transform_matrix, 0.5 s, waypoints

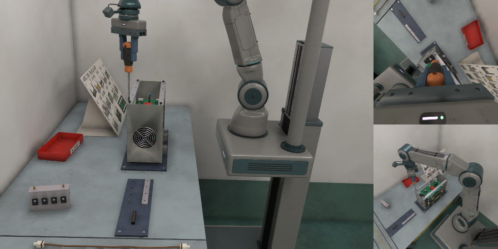R 523 109 411, 1 0 -100, 85 -53 1, 31. Base. Camera 388 1250 639, -6 -92 -38, -100 4 6
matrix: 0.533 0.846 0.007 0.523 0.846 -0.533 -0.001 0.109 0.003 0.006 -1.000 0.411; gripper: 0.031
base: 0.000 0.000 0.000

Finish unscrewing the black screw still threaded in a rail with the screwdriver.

matrix: 0.276 0.961 0.002 0.522 0.961 -0.276 0.002 0.110 0.003 0.001 -1.000 0.415; gripper: 0.022
base: 0.000 0.000 -0.001
